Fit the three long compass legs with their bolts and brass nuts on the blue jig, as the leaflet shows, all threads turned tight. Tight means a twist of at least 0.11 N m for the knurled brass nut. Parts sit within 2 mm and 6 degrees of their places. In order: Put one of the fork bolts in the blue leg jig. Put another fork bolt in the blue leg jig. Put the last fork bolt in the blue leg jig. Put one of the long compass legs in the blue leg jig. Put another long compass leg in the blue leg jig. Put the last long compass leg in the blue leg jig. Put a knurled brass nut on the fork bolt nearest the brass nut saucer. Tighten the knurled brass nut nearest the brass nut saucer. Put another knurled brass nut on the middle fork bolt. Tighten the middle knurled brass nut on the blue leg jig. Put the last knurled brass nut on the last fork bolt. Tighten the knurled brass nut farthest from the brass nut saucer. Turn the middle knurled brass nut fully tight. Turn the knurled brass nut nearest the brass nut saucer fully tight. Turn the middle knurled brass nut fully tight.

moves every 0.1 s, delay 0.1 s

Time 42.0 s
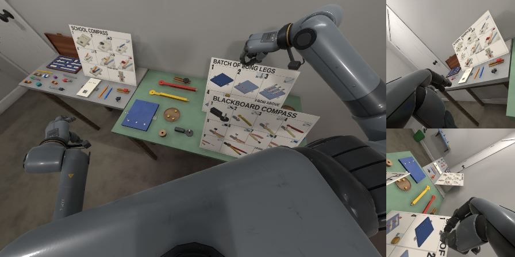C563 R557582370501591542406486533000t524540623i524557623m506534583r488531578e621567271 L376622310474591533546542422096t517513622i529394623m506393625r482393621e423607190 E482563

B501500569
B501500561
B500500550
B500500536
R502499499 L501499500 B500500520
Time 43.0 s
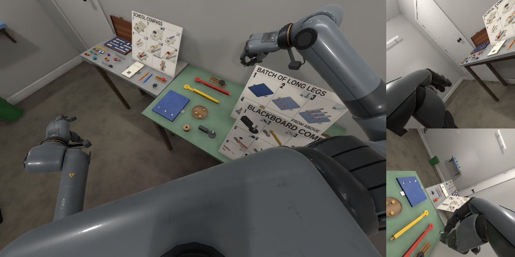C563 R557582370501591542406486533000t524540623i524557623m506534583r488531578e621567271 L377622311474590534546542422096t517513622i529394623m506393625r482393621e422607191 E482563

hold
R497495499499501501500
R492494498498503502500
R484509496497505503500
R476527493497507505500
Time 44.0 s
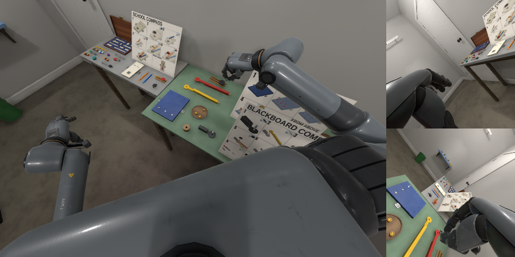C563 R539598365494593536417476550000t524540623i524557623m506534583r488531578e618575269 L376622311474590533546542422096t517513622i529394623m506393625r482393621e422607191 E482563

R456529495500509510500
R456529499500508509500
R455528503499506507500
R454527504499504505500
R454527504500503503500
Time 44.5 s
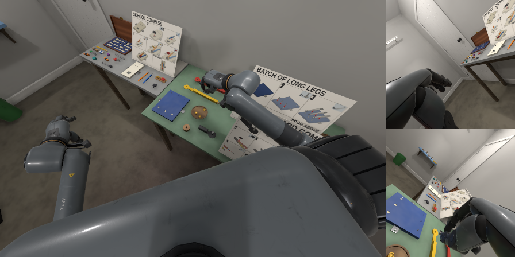C563 R512616363484592535432464563000t524540623i524557623m506534583r488531578e597602271 L376622311474590534546542422096t517513622i529394623m506393625r482393621e422607191 E482563

R455527502500501501500
R455528501
R455529500500499498500
R455529499500498496500
R455529499500499494500
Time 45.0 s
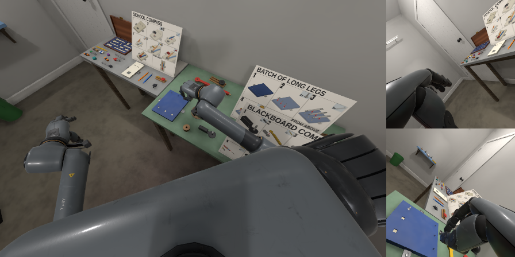C563 R490629364484592535432464564000t524540623i524557623m506534583r488531578e580611274 L376622311474590534546542422096t517513622i529394623m506393625r482393621e423607191 E482563

R455529499500499492500
R454528501500500488500
R455526503501502484500e452498522
R462524504502504482500e460491530
R474523506503505483500e470486533
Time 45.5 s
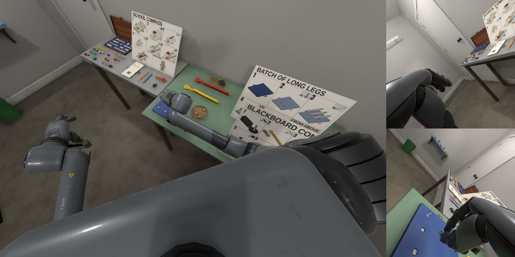C563 R466645364502594535426478564000t524540623i524557623m506534583r488531578e556613282 L376622311474590534546542422096t517513622i529394623m506393625r482393621e423607191 E482563

R487520506503504489500e484487526
R496517503502502495500e495491517
R501510501e501496508
R501503500
hold
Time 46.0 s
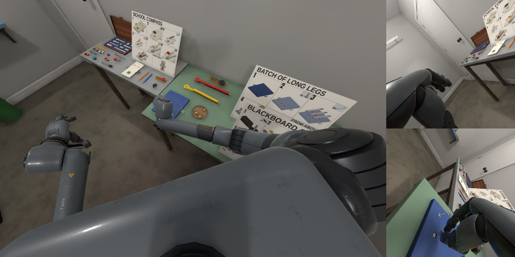C563 R459654366521590538427489568000t524540623i524557623m506534583r488531578e548608294 L376622311474590534546542422096t517513622i529394623m506393625r482393621e422607191 E482563

hold
R501502500500498502500
R501505500501497503500
R501507500
R500507500501499500500
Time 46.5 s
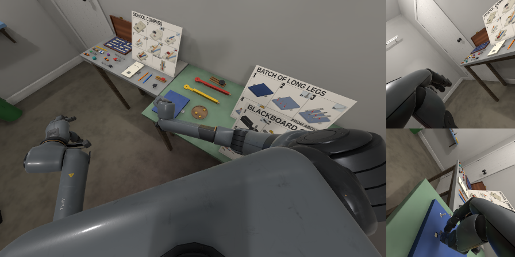C563 R459656366518590539426486565000t524540623i524557623m506534583r488531578e549609293 L376622311474590534546542422096t517513622i529394623m506393625r482393621e422607191 E482563

R500505500
R500504500
hold
R500501499
R501500500
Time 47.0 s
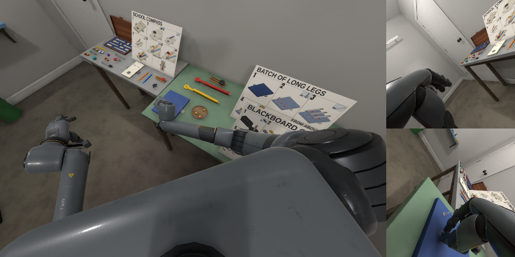C563 R459658366518590540425486565000t524540623i524557623m506534583r488531578e549609293 L376622311474590534546542422096t517513622i529394623m506393625r482393621e422607191 E482563

R501500500
R502500500
R501500500
R499501500501500497500
R497501500501500493500
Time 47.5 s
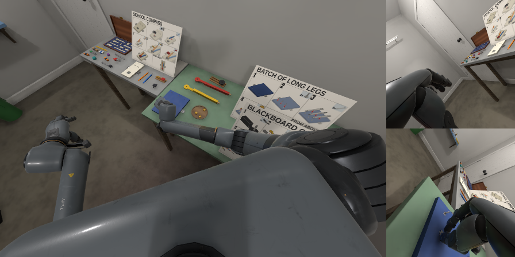C563 R459658366518590540425487565000t524540623i524557623m506534583r488531578e550609293 L376622311474590534546542422096t517513622i529394623m506393625r482393621e422607191 E482563

R496501499502500491500
R497501499502500491500
R498501499502500492500
R498501499501500495500
hold
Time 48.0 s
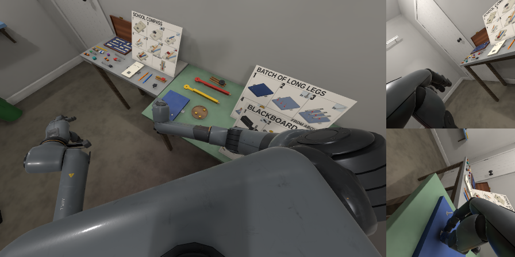C563 R458658366532585543424496565000t524540623i524557623m506534583r488531578e543607294 L376622311474590534546542422096t517513622i529394623m506393625r482393621e423607191 E482563

R500500500500500499500
hold
hold
Rt501497500i500501500
Rt502497500
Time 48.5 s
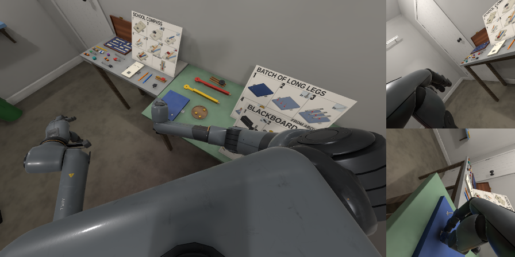C563 R458658365533584543424497565000t524540623i524557623m506534583r488531578e543607295 L376622311474590534546542422096t517513622i529394623m506393625r482393621e423607191 E482563

Rt502497501i500501500
Rt501495501i500501500
Rt500495501i500501500
Rt500495501i500501500
Rt499495501i500501500
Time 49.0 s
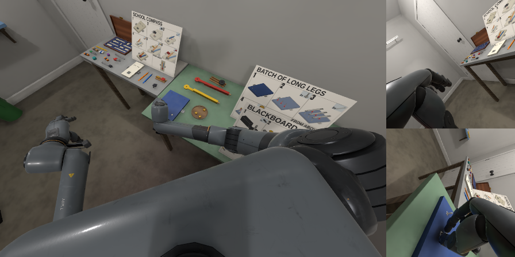C563 R458658366533584543424496565000t525536624i525559623m506534583r488531578e543607295 L376622311474590534546542422096t517513622i529394623m506393625r482393621e423607191 E482563

Rt499495501i500501500
Rt499495501i500501500
Rt499495501i500501500
Ri500501500
Ri500501500
Rt501498500i500505499
R500495500t502500500
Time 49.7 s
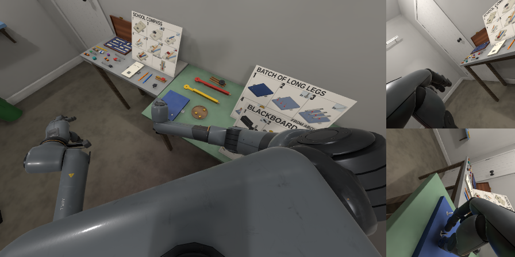C563 R458658365533584543424497565000t523531625i525561623m506534583r488531578e543607295 L376622311474590534546542422096t517513622i529394623m506393625r482393621e423607191 E482563

R500489500t503501500
R500483501t501503500i500500501e506495510
R500478500i500498501e508491515
R500469500i500497501e506492513
R500461500i500498501e503495508
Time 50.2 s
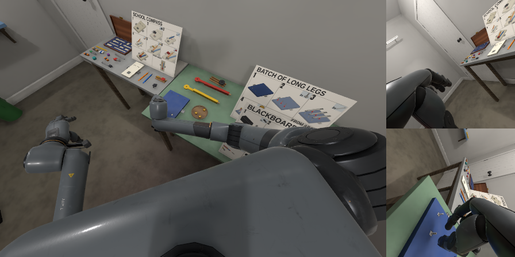C563 R458650365532584543424496565000t525533625i525564623m506534583r488531578e545605298 L376622311474590534546542422096t517513622i529394623m506393625r482393621e422607191 E482563

R500457500t499500500e499498503
R500459500
R500468500
R500478500
R500489500
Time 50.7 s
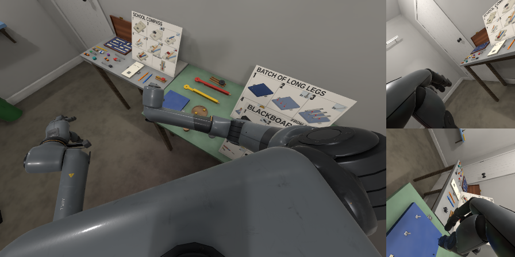C563 R458630366532584543424496565000t524533625i525563624m506534583r488531578e545603301 L376622311474590534546542422096t517513622i529394623m506393625r482393621e423607191 E482563

hold
R500500500
hold
B500500499
B500500492
B500500479
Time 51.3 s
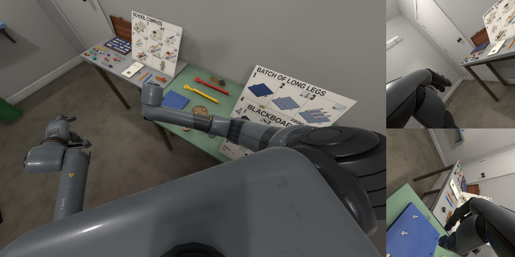C563 R458629366533584543424496565000t524533625i525563624m506534583r488531578e545603301 L376622311474590534546542422096t517513622i529394623m506393625r482393621e423607190 E482563

R501500500 L501500501 B500500463
R502500501 B500500449
L502499502 B500500439
R502500501 B500500432
B501500427
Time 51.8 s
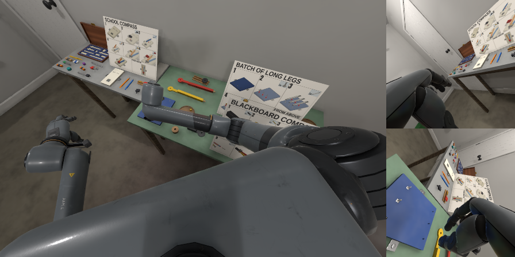C563 R458629366533584543424496565000t524533625i525563624m506534583r488531578e545603301 L377622311474590534546542422096t517513622i529394623m506393625r482393621e422607191 E482563

B501500426
B500500428
B500500434
B500500443
B500500455
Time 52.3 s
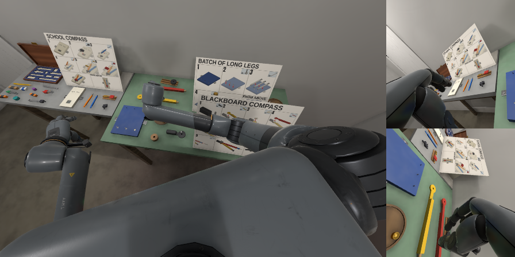C563 R458629366532584543424496565000t524533625i525563624m506534583r488531578e545603301 L377622311474591533546542422096t517513622i529394623m506393625r482393621e422607191 E482563

B500500468
R499500499 L499500499 B500500483
R498500499
L499500498
hold
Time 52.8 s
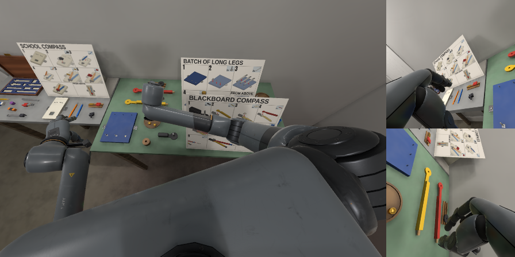C563 R458629366532584543424496565000t524533625i525563624m506534583r488531578e545603301 L377622311474591533546542422096t517513622i529394623m506393625r482393621e422607191 E482563

hold
hold
hold
R504489500499499501500
R509478501499498503500
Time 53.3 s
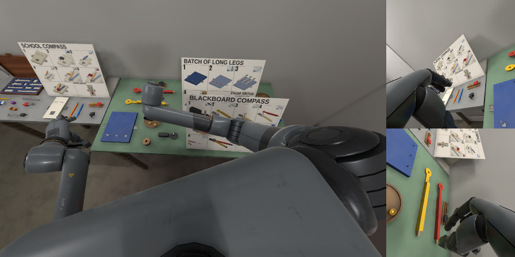C563 R458628365532584543424497565000t524533625i525563624m506534583r488531578e545603301 L377622311474590533546542422096t517513622i529394623m506393625r482393621e422607191 E482563

R523472502497495506500
R537471503495491509500
R548473505495489512500
R554476504496488514500
R556480502497488514500
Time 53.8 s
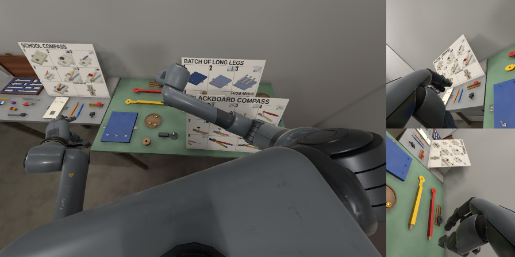C563 R475614367512591540416488554000t524533625i525563624m506534583r488531578e561604300 L377622311474590534546542422096t517513622i529394623m506393625r482393621e422607191 E482563

R556483500500489514500
R557486498503490513500
R557488496505492511500
R557491496506494508500
R557494497506496505500
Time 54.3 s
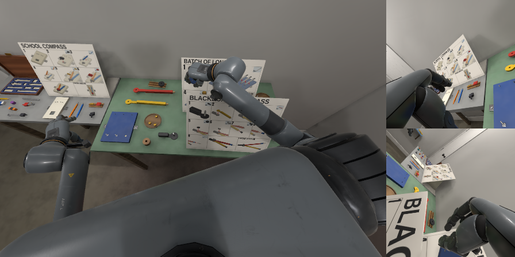C563 R504606367484588544413466537000t524533625i525563624m506534583r488531578e594599283 L376622311474590534546542422096t517513622i529394623m506393625r482393621e422607191 E482563

R556497500504497500500
R555499503503497496500
R554499508501496493500e530461487
R554501511499495491500e523463494
R554502512498495490500e517468498
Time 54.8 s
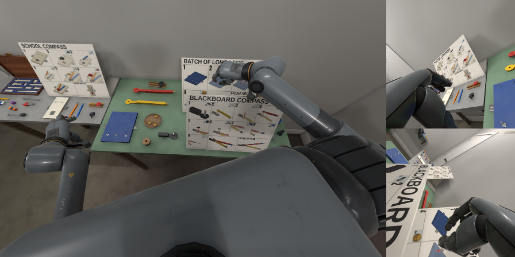C563 R535604369484586548410467528000t524533625i525563624m506534583r488531578e615582269 L377622311474590534546542422096t517513622i529394623m506393625r482393621e422607191 E482563

R553503512497495490500e511476501
R553503512496495489500
R553505512496495489500
R554507510497496489500
R554509508498498490500
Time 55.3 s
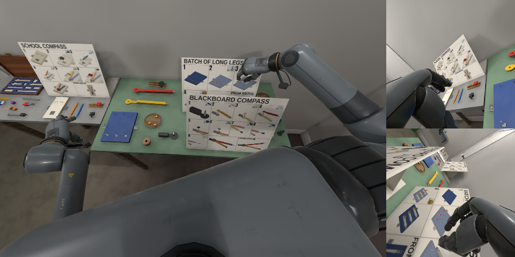C563 R564607375497590543403487520000t524533625i525563624m506534583r488531578e621570269 L377622311474590534546542422096t517513622i529394623m506393625r482393621e422607191 E482563

R553513504499499491500
R552515501500499493500
R552518499502501494500e501501490
R551522497504502495500e501503487
R549527497505502497500
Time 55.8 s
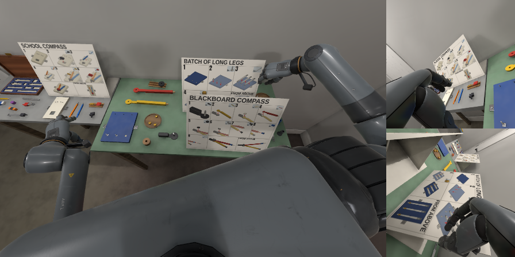C563 R596616376509589545402500520000t524533625i525563624m506534583r488531578e622569265 L377622311474590534546542422096t517513622i529394623m506393625r482393621e422607191 E482563

R545532500506503498500
R535538509505503499500
R524542519504502499500
R511542529502500500500
R499540535
